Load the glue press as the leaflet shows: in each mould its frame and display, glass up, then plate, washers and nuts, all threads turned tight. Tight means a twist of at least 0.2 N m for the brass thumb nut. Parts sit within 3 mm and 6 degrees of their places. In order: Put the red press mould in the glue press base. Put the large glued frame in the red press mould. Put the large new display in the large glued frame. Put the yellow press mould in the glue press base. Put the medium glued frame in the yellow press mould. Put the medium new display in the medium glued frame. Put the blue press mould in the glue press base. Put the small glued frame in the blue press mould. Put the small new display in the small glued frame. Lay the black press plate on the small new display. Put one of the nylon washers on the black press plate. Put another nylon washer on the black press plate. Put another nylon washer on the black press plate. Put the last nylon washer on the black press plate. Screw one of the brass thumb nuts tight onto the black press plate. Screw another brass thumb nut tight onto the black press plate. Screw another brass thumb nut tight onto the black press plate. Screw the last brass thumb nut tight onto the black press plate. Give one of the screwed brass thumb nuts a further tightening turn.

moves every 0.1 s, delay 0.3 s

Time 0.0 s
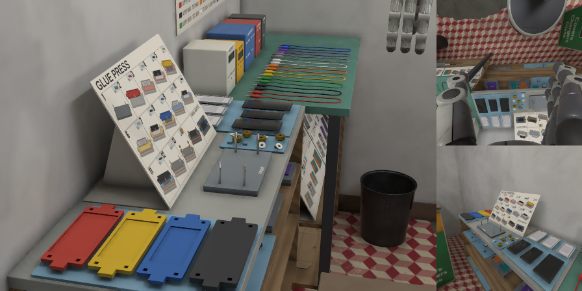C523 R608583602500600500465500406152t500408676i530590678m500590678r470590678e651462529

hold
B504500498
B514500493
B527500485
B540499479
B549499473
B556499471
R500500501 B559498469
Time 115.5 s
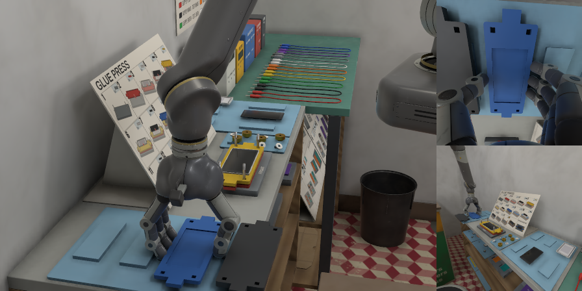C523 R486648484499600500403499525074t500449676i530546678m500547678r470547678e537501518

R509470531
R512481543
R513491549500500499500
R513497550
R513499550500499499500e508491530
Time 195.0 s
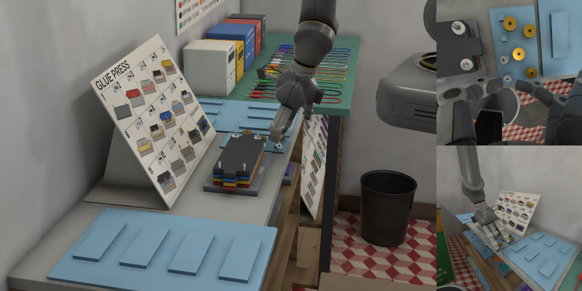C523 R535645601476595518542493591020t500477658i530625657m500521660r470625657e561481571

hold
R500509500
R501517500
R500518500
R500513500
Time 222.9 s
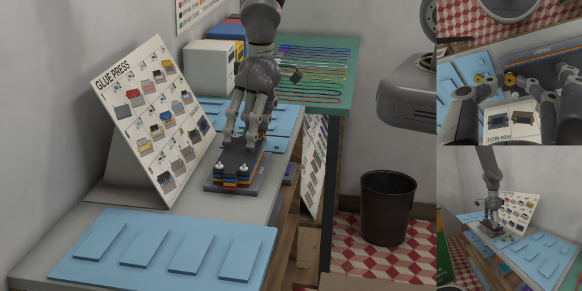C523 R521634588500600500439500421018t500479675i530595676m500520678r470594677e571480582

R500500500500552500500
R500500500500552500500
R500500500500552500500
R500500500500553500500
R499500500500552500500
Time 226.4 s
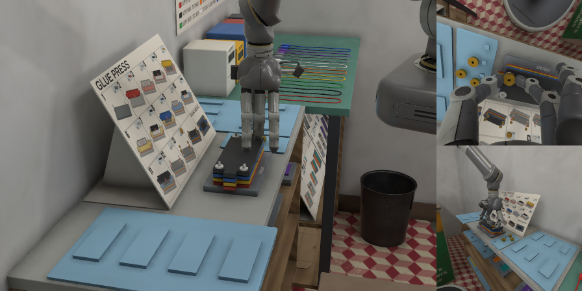C523 R521635588500600500503500400020t500477676i530595676m500521678r470594677e536504512

R500499500500446500500e512477527
R500499500500447500500t500499500i500513493r500514493e514476530
R500499501500447501500i500517491r500517491
R500500500500447501500i500515491r500515491
R500500500500447500500t500499500i500513491r500513491
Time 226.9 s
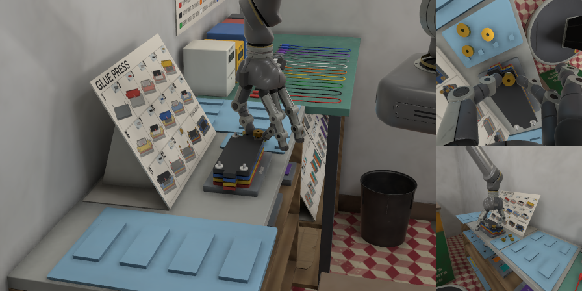C523 R521635588500600500582500442027t500474676i530595676m500524678r470594677e541493524

R500499500500447500500i500511491m500501500r500512491
R500499500500447500500i500511492r500510492
R501500500500447500500i500507494r500507494
R500500500500447500500i500504497
R500500500500447500500i500501499r500503498
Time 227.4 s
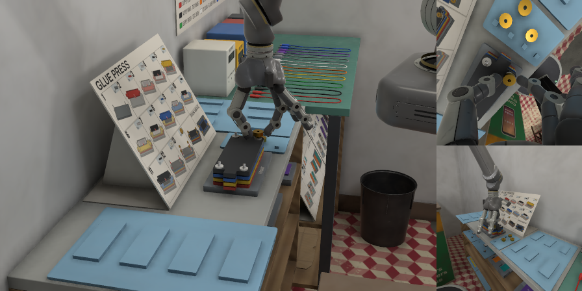C523 R521635588500600500591500542028t500473676i530616664m500525678r470617664e548484538

R500500500500447500500i500504496
R501500500500447500500i500503498
R500499500500448500500i500503497
R500499500499448500500i500502498
R500500500499447500500
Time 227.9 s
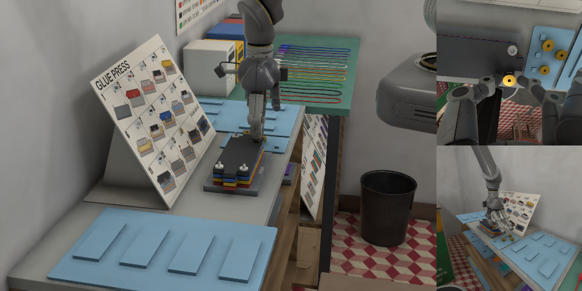C523 R521635588500600500509500600029t500473676i530623659m500525678r470625657e554480550

R501500501500447500500
R501500500500448500500
R500500500500448500500
R500500501500447500500
R500500500500447500500
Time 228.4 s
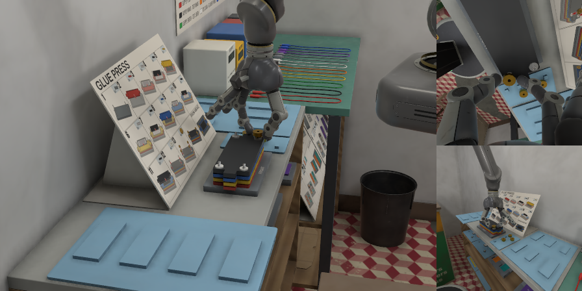C523 R521635588500600500418500557029t500473676i530625657m500525678r470625657e560478561

R500500500500447500500
R500500500500447500500
R500500500500448500500
R501500500500448500500
R501500500500447500500
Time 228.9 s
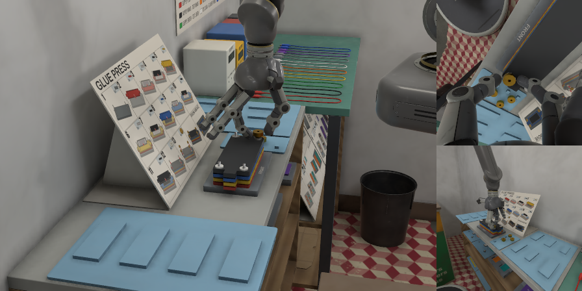C523 R521635588500600500409500458029t500473676i530625657m500525678r470625657e565478570

R500500500500447500500
R499500501500448500500
R500500501500448500500
R500501500500449500500e506504512
R500500500500457500500
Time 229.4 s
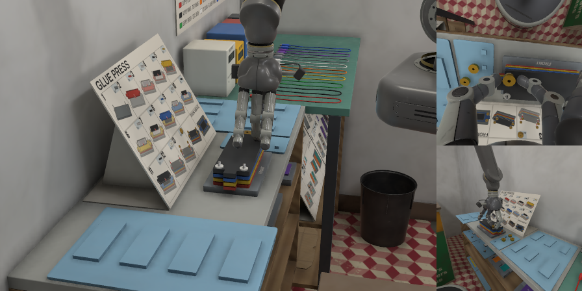C523 R521635588500600500491500400029t500473676i530625657m500525678r470625657e570480579

R500500499500469500500
R500500500500484500500
R500500500500495500500
hold
hold
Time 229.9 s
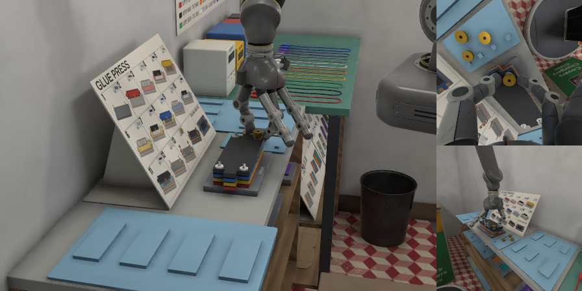C523 R521635588500600500570500429029t500473676i530625657m500525678r470625657e574482586

R501500500500502500500t500504500m500496500
R501500500500503500500t500505500m500495500
R500500500500503500500t500505500m500495500
R500500500500505500500t500505500m500495500
R500500500500514500500t500503499i500499501m500495498
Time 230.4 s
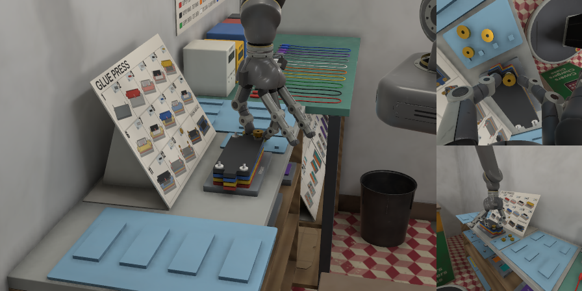C523 R521635588500600500573500432028t500473676i530625657m500525678r470625657e574482586

R500500500500526500500t500511496i500494505m500483493r500497503
R500500500500539500500t500518492i500493506m500473487r500493506
R500500500500548500500t500520491i500493506m500470486r500492507
R500500500500552500500t500520492i500492506m500470486r500492506
R500499500500553500500i500492506r500492506
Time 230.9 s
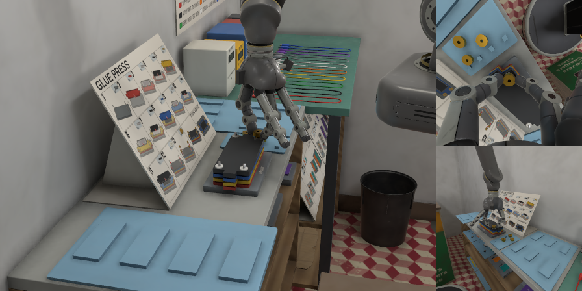C523 R521635588500600500554500416019t500477676i530623658m500520678r470624658e573481584

R500499500500553500500i500492506r500492506
R500499500500553500500i500492505r500492505
R500499500500553500500i500492505r500494504
R500499500500553500500
R500499500500553500500i500493504r500496502
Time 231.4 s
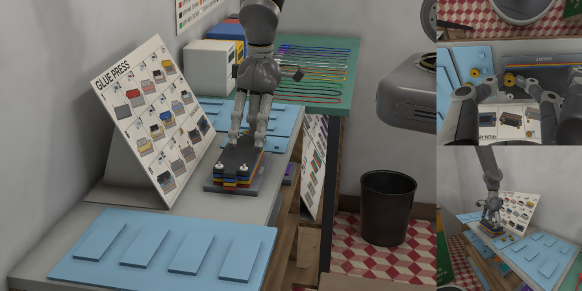C523 R521635588500600500458500409017t500479675i530612667m500520677r470612667e568479576

R500499500500552500500
R500499501500552500500
R500499501500553500500i500497501r500496502
R500499500500553500500
R500499500500552500500i500498501r500496502
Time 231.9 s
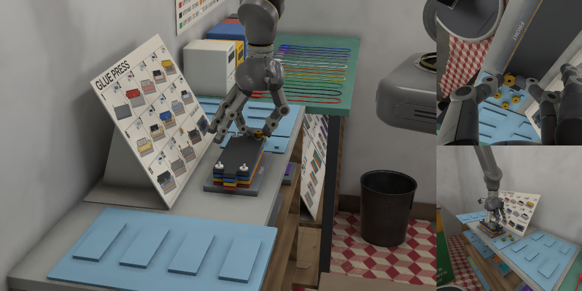C523 R521635588500600500400500490017t500479675i530601674m500520677r470603673e563478568

R501499501500552500500i500496501r500497501
R501499500500553500500
R501499500500553500500r500497501e489503479
R501499500500552500500
R501500500500552500500
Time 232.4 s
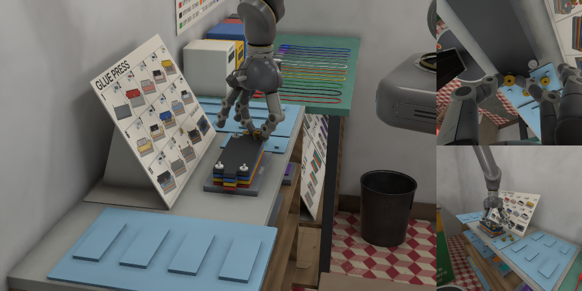C523 R521635588499600500441500581017t500479675i530597675m500519677r470598675e558479558

R501500500499553500500
R501499500499553500500
R501499500500552499500
R501500499500553499500
R501500499500553500500
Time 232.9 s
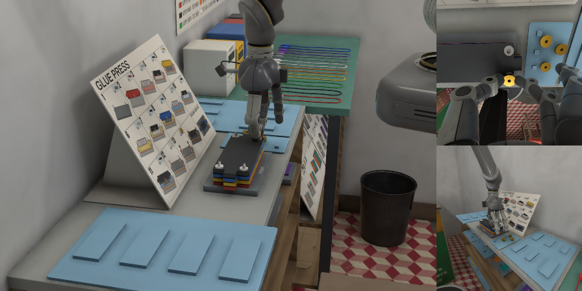C523 R521635588499600500540501592017t500478675i530594676m500519677r470596676e553481548

R501499500500553500500
R500500499500553500500
R500500499500552500500
R500499499500552499500
R500499499500553499500
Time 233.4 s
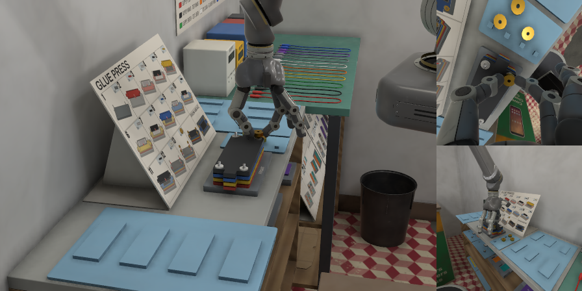C523 R521635588500600499599500512017t500478675i530594676m500519677r470596676e546486535

R500500499500553500500
R500500500500553500500
R500499500500551500500
R500499499500542500500
R500500500500531500500e491526477
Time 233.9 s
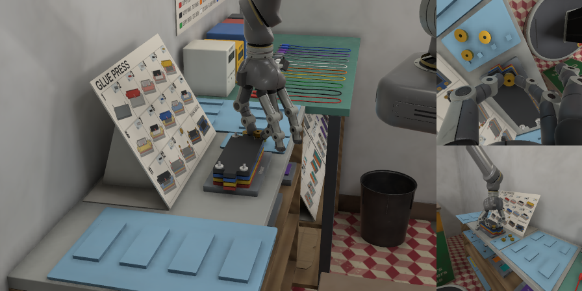C523 R521635588500600500560500420017t500478675i530594676m500519677r470596676e540496521

R500499500500517500500
hold
R500500500
hold
Rt500515494m500477491r500499500e499502498
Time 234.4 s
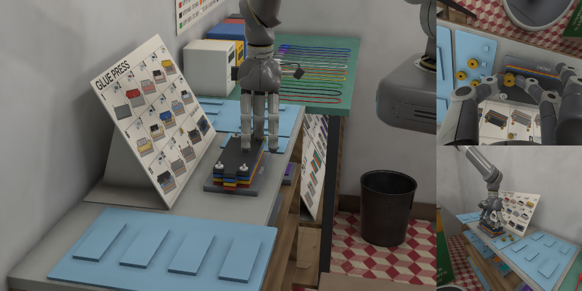C523 R521635588500600500495500400017t500478676i530594676m500519677r470596676e535507509

R500499500t500505498m500492497e498505495
R500499500500498500500t500499500m500501500r500501500e498508493
R500499500500487500500t500498500m500502500r500501500e499505496
R500500500500474500500t500497500m500503500
R500500500500461500500
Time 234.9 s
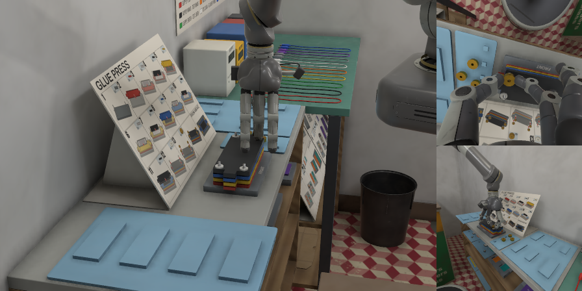C523 R521635588500600500495500400018t500478676i530594676m500520678r470595676e534509508

R500500500500451500500t500498500i500502499r500502499
R500500500500447500500t500498500
R500500500500447500500i500510495m500501500r500509495
R501499500500447500500i500519490r500517490
R501499500500447500500i500518490m500502500r500516490
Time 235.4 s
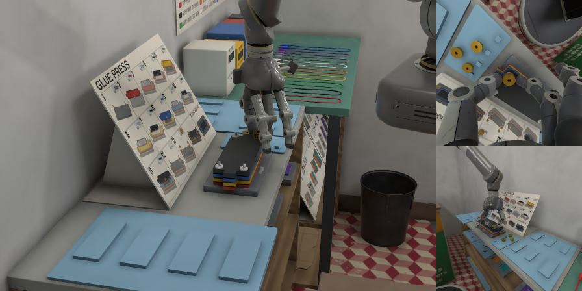C523 R521635588500600500551500414026t500474676i530594676m500523678r470596676e536504513

R500500500500447501500i500515490r500515490e513477530
R500500501500447501500i500512491r500512491
R500499501500447500500i500509493r500509493
R500499500500447500500i500506495r500506495
R500500499500447500500
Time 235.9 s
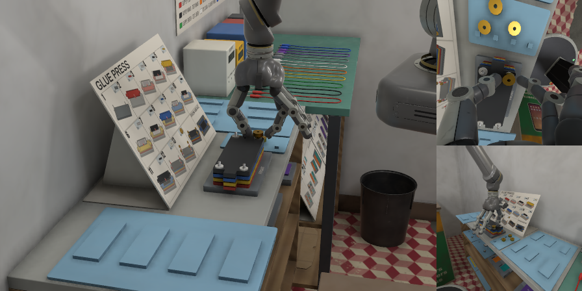C523 R521635588500600500600500501029t500473676i530615665m500525678r470615665e542491527

R501500500500447500500
R500500500500447500500
R500499500500447500500
R500499500500447500500
R500500500500447500500
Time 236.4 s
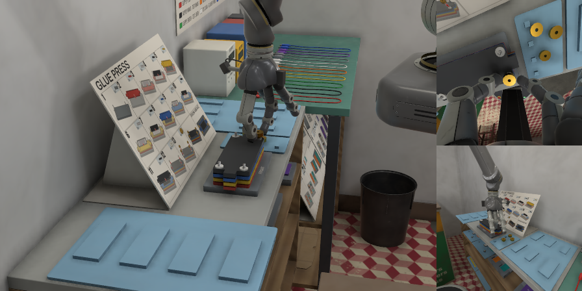C523 R521635588500600500549500587029t500473676i530624657m500525678r470624657e549484541

R501500500500448500500
R500500500500448500500
R500500500500447500500
R500500501499447500500
R501500501499448500500
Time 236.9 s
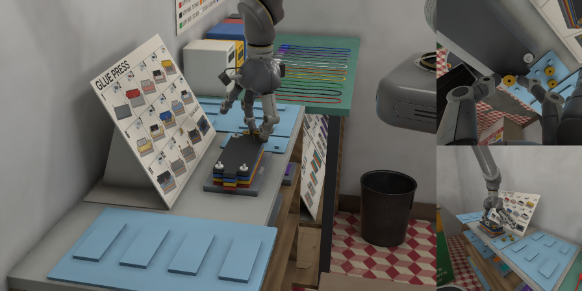C523 R521635588500600500449500586029t500473676i530624657m500525678r470624657e555480552

R501499501500448500500
R500499500500447500500
R500500499500447500500
R500501500500447500500
R500500500500447500500
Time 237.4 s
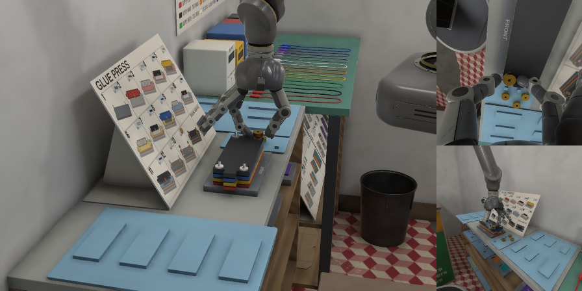C523 R521635588500600500400500499029t500473676i530624657m500525678r470624657e561478563

R500500500500448500500e507501512
R500500500500448500500
R500500500500447500500
R501500501500447500500
R501500501500447500500
